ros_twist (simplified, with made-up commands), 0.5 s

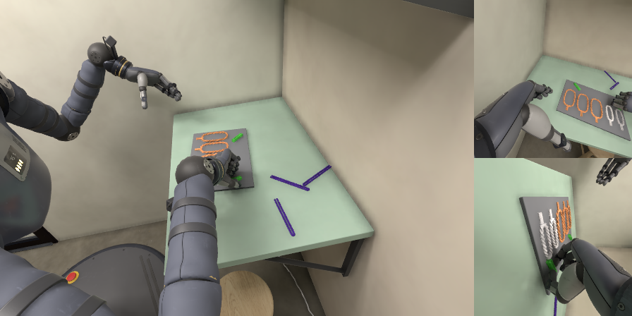R 529 -102 9, 62 -12 -78, 19 98 0, 0, tips 18 36 105, 18 57 107, 6 44 70, -10 40 62, -21 40 56. L 457 231 143, 3 -69 -72, -99 -14 9, 96, tips 15 12 123, 21 -106 124, 4 -106 125, -13 -107 122, -28 -104 102. Base. Camera 324 -533 491, 34 69 -65, 86 -51 -10

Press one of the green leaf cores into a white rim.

right_twist: {linear: {x: -0.001, y: 0.001, z: 0.020}, angular: {x: 0.00, y: 0.00, z: -0.01}}
right_gripper: {position: 0.000}
right_thumb: {thumb_x: 0.000, thumb_y: 0.000, thumb_z: 0.000}
right_index: {index_x: 0.000, index_y: 0.000, index_z: 0.000}
right_middle: {middle_x: 0.000, middle_y: 0.000, middle_z: -0.009}
right_ring: {ring_x: 0.000, ring_y: 0.000, ring_z: -0.006}
right_little: {little_x: -0.002, little_y: 0.001, little_z: -0.005}
left_twist: {linear: {x: 0.000, y: 0.000, z: 0.000}, angular: {x: 0.00, y: 0.00, z: 0.00}}
left_gripper: {position: 0.096}
left_thumb: {thumb_x: 0.000, thumb_y: 0.000, thumb_z: 0.000}
left_index: {index_x: 0.000, index_y: 0.000, index_z: 0.000}
left_middle: {middle_x: 0.000, middle_y: 0.000, middle_z: 0.000}
left_ring: {ring_x: 0.000, ring_y: 0.000, ring_z: 0.000}
left_little: {little_x: 0.000, little_y: 0.000, little_z: 0.000}
cmd_vel: {linear: {x: 0.000, y: 0.000}, angular: {z: 0.000}}
